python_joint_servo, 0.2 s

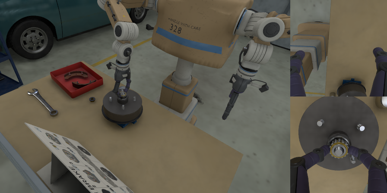R joints 101 8 -117 82 -66 13 -16, 426 -141 153, 0 0 -100, -100 0 0, 32, tips 0 -24 145, 0 25 146. L joints 128 49 -121 129 -73 17 -9, 311 312 257, 0 -2 -100, 100 8 0, 126, tips 0 75 146, 0 -74 146. Torso joints 577. Base. Camera 975 299 744, -66 -37 -65, -55 83 8
right.servo_j([1.762, 0.148, -2.045, 1.436, -1.151, 0.234, -0.277])
right.gripper.move(0.032)
right.move_thumb(0.000, -0.024, 0.145)
right.move_index(0.000, 0.025, 0.146)
left.servo_j([2.228, 0.857, -2.115, 2.249, -1.274, 0.302, -0.161])
left.gripper.move(0.126)
left.move_thumb(0.000, 0.075, 0.146)
left.move_index(0.000, -0.074, 0.146)
torso.move(0.577)
base.move(0.000, 0.000, 0.000)

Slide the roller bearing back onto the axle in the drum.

right.servo_j([1.748, 0.146, -2.050, 1.431, -1.143, 0.224, -0.279])
right.gripper.move(0.018)
right.move_thumb(0.000, 0.009, 0.129)
right.move_index(0.000, -0.022, 0.119)
left.servo_j([2.229, 0.858, -2.115, 2.250, -1.274, 0.302, -0.161])
left.move_thumb(0.000, 0.074, 0.146)
left.move_index(0.000, -0.073, 0.147)
